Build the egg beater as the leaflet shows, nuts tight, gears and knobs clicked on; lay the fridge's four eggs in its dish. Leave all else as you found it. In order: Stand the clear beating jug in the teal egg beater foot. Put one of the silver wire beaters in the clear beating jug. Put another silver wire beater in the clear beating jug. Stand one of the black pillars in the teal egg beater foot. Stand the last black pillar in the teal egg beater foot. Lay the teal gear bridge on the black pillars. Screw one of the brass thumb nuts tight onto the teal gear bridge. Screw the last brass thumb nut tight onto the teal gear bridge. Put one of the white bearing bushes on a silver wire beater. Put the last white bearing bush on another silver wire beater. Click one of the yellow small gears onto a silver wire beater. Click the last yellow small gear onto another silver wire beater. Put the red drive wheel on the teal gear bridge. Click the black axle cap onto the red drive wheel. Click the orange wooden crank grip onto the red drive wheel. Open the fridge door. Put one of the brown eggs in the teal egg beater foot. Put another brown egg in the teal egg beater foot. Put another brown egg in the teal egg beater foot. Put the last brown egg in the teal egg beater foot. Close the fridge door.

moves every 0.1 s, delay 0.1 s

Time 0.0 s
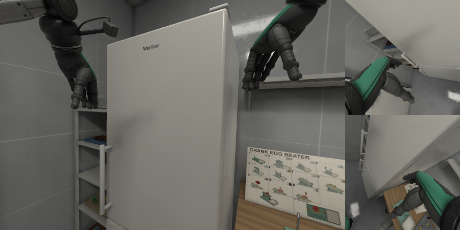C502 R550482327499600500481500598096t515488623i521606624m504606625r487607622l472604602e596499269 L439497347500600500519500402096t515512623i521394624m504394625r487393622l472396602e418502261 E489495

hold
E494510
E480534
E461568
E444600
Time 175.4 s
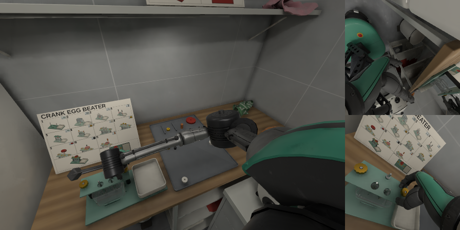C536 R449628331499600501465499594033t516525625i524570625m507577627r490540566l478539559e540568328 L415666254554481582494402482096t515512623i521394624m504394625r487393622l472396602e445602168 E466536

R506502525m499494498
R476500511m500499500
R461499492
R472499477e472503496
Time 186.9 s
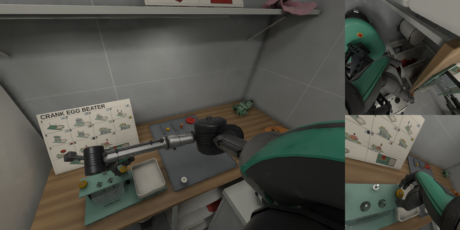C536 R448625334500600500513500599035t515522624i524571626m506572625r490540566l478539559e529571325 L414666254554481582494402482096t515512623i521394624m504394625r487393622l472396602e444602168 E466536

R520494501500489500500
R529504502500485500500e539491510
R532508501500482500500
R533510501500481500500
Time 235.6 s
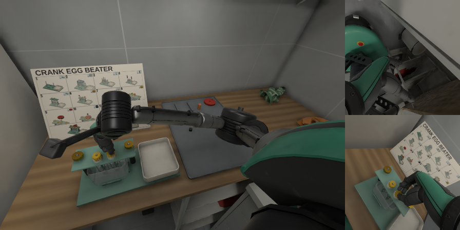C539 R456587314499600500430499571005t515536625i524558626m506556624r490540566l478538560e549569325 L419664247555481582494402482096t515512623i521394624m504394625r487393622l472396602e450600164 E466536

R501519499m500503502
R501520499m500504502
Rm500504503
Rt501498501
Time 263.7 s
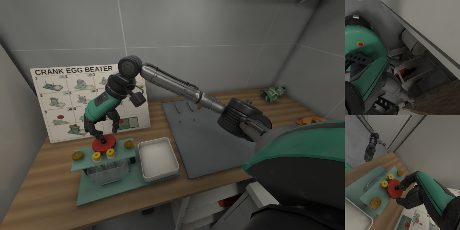C540 R452582327495599509413500451024t515527625i523566625m506567626r490541566l478539560e551563327 L419664247555481582494402482096t515512623i521394624m504394625r487393622l472396602e451600163 E466536

R500508500
R500511500
R500518501i501502501
R501523502
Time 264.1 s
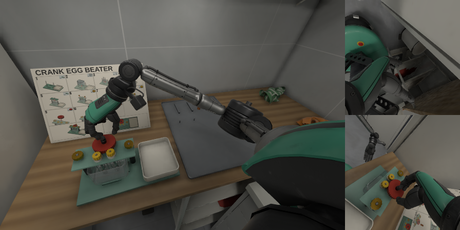C539 R451583327493599509413499451023t515527625i523563624m506567626r490541566l478539560e551564328 L419664247555481582494402481096t515512623i521394624m504394625r487393622l472396602e450600164 E466536

R502523502i501505503
Ri501508504
Ri502510504
R504522504i502512505
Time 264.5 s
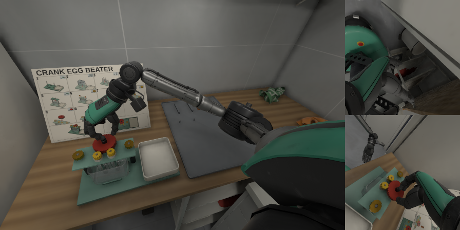C539 R450584326492599508413497451021t515527625i522559623m506567626r490541566l478539560e552565328 L419664247555481582494402481096t515512623i521394624m504394625r487393622l472396602e450600164 E466536

R504520504i503513505
R504510504i503514505
R505500505t500498500i503517504m500502500
R512496512501503497500t500495500i503520503m500505500
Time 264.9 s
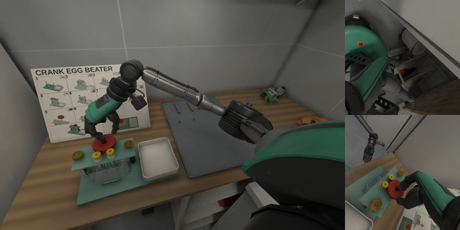C539 R451583327493599508413498451024t515527625i523564626m506567626r490541566l478539560e552565327 L419664247555481582494402481096t515512623i521394624m504394625r487393622l472396602e450600164 E466536

R522495521501507499500t500496500i502518501
R532499529500511499500
R538504534499512499500i498494499
R540508537499513500500i498489499
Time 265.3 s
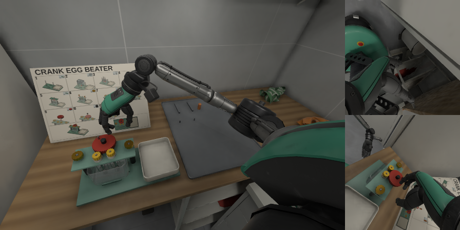C540 R460582334495600508409499459039t515523625i526583627m506571626r490541566l478539560e560563327 L419664247555481582494402482096t515512623i521394624m504394625r487393622l472396602e451600163 E466536

R541509538499513500500i498490499e538490491
R540509537499513500500i499495499e535488490
R540508537499513499500i500498499
R540509536499513499500
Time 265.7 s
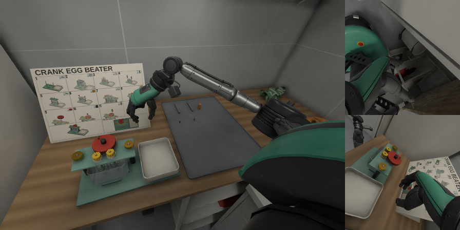C540 R478586351497600507402498479034t515522625i523572626m506572626r490541566l478539560e575560323 L419664247555481582494402482096t515512623i521394624m504394625r487393622l472396602e450600163 E466536

R540510537499513500500
R540509537499513500500
R540509537499513500500
R540509537499513500500
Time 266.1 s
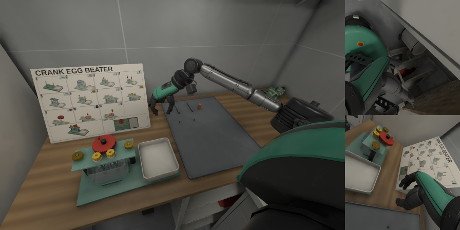C539 R493590365498600506400498496034t515522625i524571625m506572626r490541566l478539560e585556319 L419664247555481582494402482096t515512623i521394624m504394625r487393622l472396602e450600164 E466536

R540510536499513499500
R540509536499513499500
R540509537499513499500
R540509537499513500500
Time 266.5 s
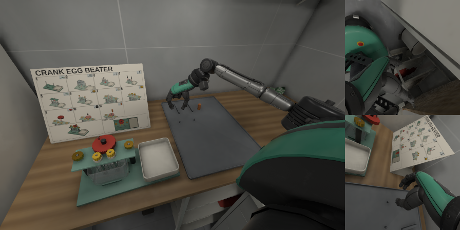C539 R510593380499600504401499515034t515522625i524571625m506572626r490541566l478539560e590553316 L419664247555481582494402482096t515512623i521394624m504394625r487393622l472396602e450600164 E466536

R539509537499513500500
R540509537499513500500e496499504
R539508537499513499500
R538508535499512499500
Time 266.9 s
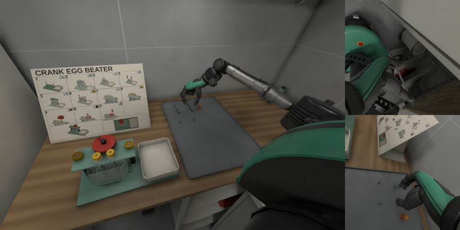C539 R529598398499600501406499535034t515522625i524571625m506572626r490541566l478539560e590553316 L419664247555481582494402482096t515512623i521394624m504394625r487393622l472396602e450600164 E466536

R535508533499511499500
R530507528500510500500
R522505521500508500500
R512503511
